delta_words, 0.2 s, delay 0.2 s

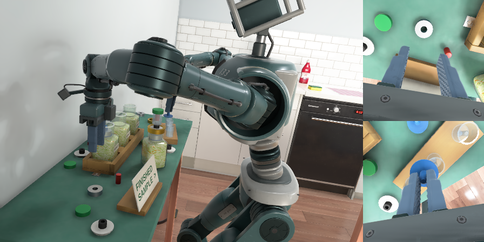R -14 356 1239, -12 99 8, 51 -1 86, 10. L -193 333 741, 0 100 -1, 14 1 99, 40. Base. Camera 485, 4 31 95, 99 -11 0

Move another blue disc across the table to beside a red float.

R left 29 down 15 near 95 tipaway 0 close 4 L right 0 tipaway 0 B500500500
